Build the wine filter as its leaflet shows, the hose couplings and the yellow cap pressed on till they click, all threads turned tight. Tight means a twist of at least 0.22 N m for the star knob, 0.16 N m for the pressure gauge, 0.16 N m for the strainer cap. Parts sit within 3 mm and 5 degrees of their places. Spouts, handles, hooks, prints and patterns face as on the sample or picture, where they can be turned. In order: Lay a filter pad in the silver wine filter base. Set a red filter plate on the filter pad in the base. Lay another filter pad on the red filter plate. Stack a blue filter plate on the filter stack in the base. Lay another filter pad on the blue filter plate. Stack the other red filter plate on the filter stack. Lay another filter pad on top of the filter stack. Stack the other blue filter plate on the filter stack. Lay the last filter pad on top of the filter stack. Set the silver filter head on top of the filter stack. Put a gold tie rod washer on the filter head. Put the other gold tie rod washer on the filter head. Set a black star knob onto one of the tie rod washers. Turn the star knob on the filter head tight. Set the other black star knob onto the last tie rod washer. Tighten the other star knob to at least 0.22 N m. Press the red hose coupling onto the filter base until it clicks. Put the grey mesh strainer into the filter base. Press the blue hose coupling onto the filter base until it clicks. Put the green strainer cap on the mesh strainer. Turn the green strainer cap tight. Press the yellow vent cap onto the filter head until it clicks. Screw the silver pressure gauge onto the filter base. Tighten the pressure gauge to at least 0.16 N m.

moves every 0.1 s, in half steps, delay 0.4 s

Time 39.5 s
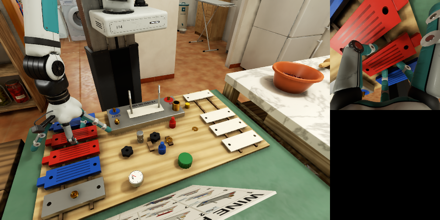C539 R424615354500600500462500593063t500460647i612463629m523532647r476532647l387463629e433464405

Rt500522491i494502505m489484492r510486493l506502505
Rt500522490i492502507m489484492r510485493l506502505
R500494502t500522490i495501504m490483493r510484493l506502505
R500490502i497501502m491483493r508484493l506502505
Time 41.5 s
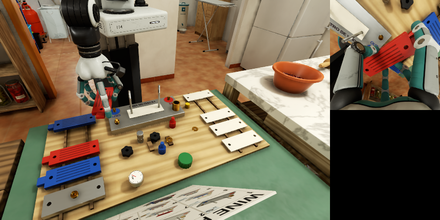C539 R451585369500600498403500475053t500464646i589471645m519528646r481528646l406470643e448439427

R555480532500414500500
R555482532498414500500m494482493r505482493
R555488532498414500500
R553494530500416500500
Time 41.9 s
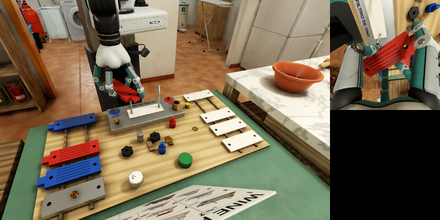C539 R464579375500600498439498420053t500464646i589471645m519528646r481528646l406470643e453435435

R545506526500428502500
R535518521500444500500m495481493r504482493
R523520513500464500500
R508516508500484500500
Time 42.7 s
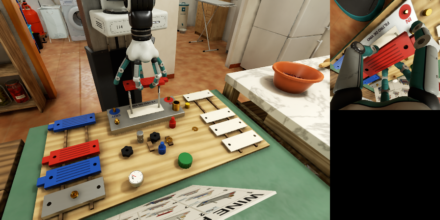C539 R484580386500600497537497407053t500463646i589471645m519527646r480527646l406470643e462433441

hold
hold
hold
R496498500t500523490r503483494
hold
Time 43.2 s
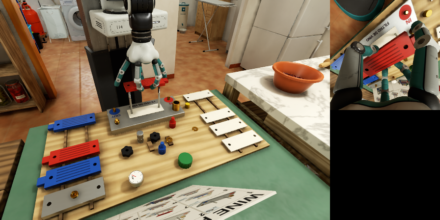C539 R484580386501600497538497407053t500463646i589471645m520527646r480527646l406470643e462433440

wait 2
R498502502
R498506500
R498512500
R498516500
R498524500m498482494r502482494
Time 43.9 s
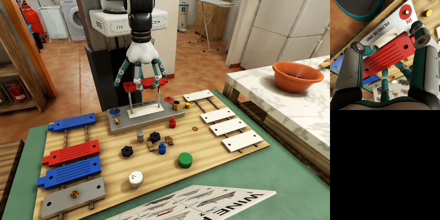C539 R483581385501600497538497407053t500463646i589471645m520527646r480527646l406470643e462433440

R496534502
R496534502
R498528504
R498520504
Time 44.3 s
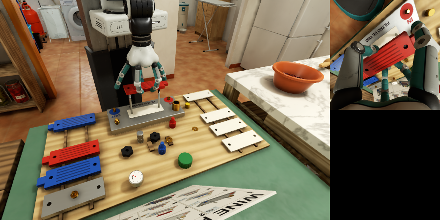C539 R483584385501600497538497407053t500463646i589471645m520527646r480527646l406470643e463435438

R498512502
hold
R498500502
hold
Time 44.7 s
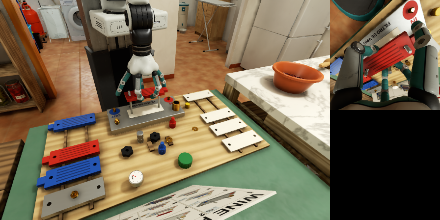C539 R483591385501600497538497407053t500463646i589471645m520527646r480527646l406470643e465438432

hold
R498506502m498481493r501482494
R498518502
R498540502
R496558504
R496560504
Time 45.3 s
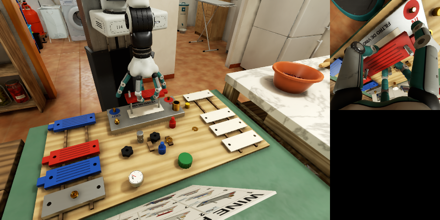C539 R483592385501600497538497407053t500463646i589471645m520527646r480527646l406470643e465439431

R498550504
R498534504
R498520502m499481494r500482494
R496508502
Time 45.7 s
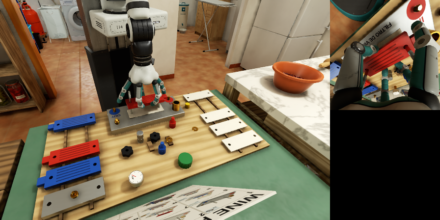C539 R483601385501600497538497407053t500463646i589471645m520527646r480527646l406470643e468444425

hold
hold
R498500502500498500500t500518493m496488496r504489496
Rt500506498m500495499r500495499
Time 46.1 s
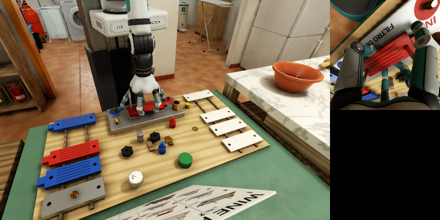C539 R483609385501600497538497407053t500463646i589471645m520527646r480527646l406470643e470450419

Rt500499500m501500500r499500500
R498500502m501500500r499500500
R498496502t500499500m501500500r499500500
R498488502t500499500m501500500r499500500
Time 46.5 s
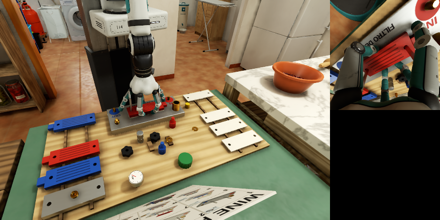C539 R483609385501600498538497408054t500464646i589471645m519528646r480528646l406470643e470450419

R500474504500502500500t500497500i503499499m503502500r497502500l498499499
R506460506m503502499r497502499
R527454517t500499500i504499498m503501499r498502499l497499498
R551458532t500501500i511496493m502501500r499501500l492498494
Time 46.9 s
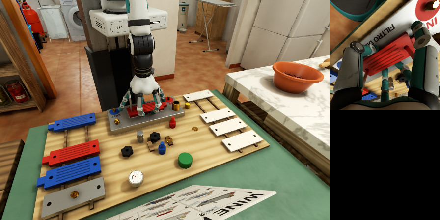C539 R483609385501600498538497408058t500461646i589471645m520530647r479530647l406470643e470450419

R572470543t500501500i515495490l488496491
R584482551i515495490l487496490
R588492555502500500500i511496492r500501500l491497492
R588500557l495498495
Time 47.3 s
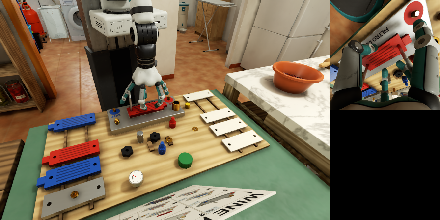C539 R488600388501600498538497407064t500459646i593470643m523532646r476532646l403469642e470445425

R586506557502500500500i504499497l497499497
R586508555
R588510555
R588514553l499500499
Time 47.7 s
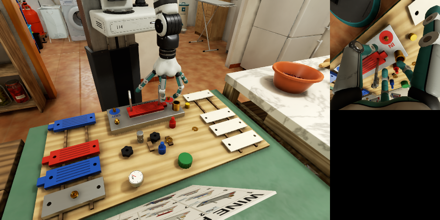C539 R506597399500600498538498407064t500460646i610464632m524532647r476532646l390464632e479442434

R582518551502500500500
R576520547
R562520540502500498500
R543518528
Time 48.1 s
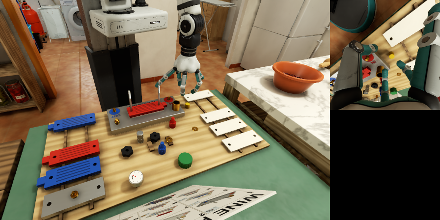C539 R526600411500600498538498407065t500460646i612464630m524532647r476533646l388464630e490445440

R521512515
R506506506
R500502502
R498500500
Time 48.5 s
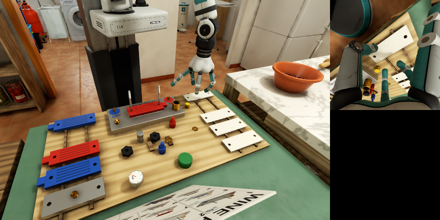C539 R541604420499600499537499407065t500460646i612464630m524532647r476533646l387464629e501450445

hold
hold
R498506500
R500518498
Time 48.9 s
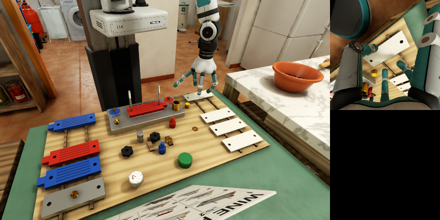C539 R544606422500600499537499407065t500460646i612464630m524532647r476533646l387464629e504452445

R500534498502500500500
R500542498
R500534498
R498520500
R498508500
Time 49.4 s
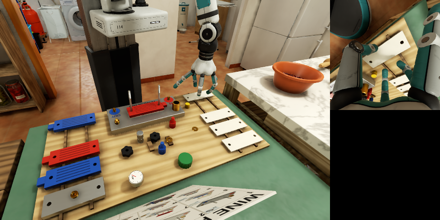C539 R545608422500600499537500407065t500460646i612464630m524532647r476533646l387464629e505454444

Rm501501500
hold
Rm502502500
Rt500501500m501500500r501499500
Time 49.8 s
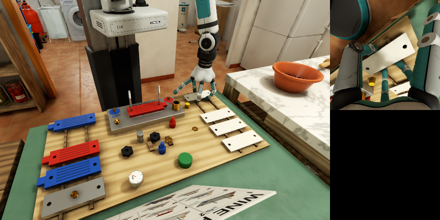C539 R545616421500600500537500407064t500460646i612464630m523532646r476533646l387464629e509460442

Rt500505500m499497501r502497500
hold
Rt500501500m501500500r500499500
Rt500502499m500498499r501498499l501500501
Rt500506498i498500502m498496498r503496499l503501503
Rt500508497i494502505m496494498r504495498l505502505
R498494500i492502507l506502505
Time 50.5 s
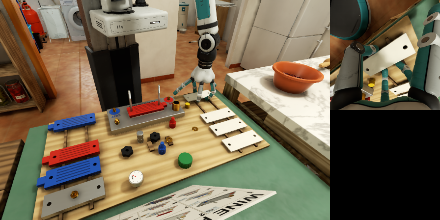C539 R545616421500600500537500407060t500463647i612464630m522531646r477531646l387464629e509460442

R496486500t500508497m496494498r503494498l506502505
R492472498t500508498i494502505l506502505
R486456493i495502504l506502504
R467444481l506502504
R447436472m498494498l507502504
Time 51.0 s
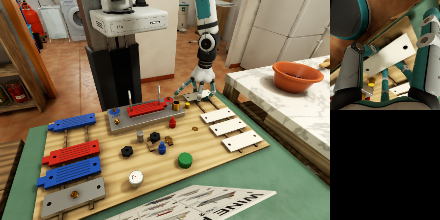C539 R545616421500600500537500407057t500464646i607465635m521530646r479530646l392465633e509460442

R432432463498500500500l507502504
R426430459l507502504
R424432457l506502503
R422434455l506502503
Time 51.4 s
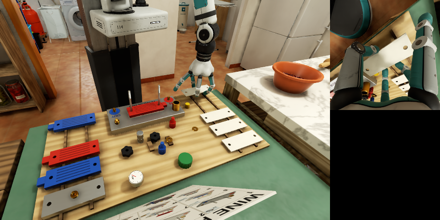C539 R540606418500600500537500407056t500464646i601467640m520530646r479530646l400468639e503453443

R420436455
R418440455498500500500
R416444453
R414448451
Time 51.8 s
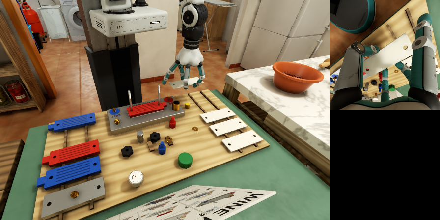C539 R524591409501600499538499407056t500464646i600468640m520530646r479530646l408470643e487441443

R414456449
R412466447
R416490451498500500500
R428516459t500508497m498493499r502494499
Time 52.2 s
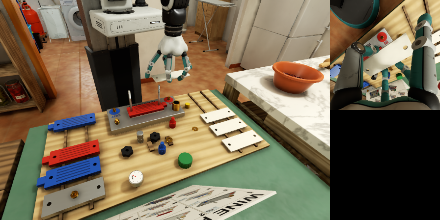C539 R506578399501600499538498407056t500464646i600468640m520530646r479530646l411471645e472433447

R453538474
R475544485
R492532494
R498516500
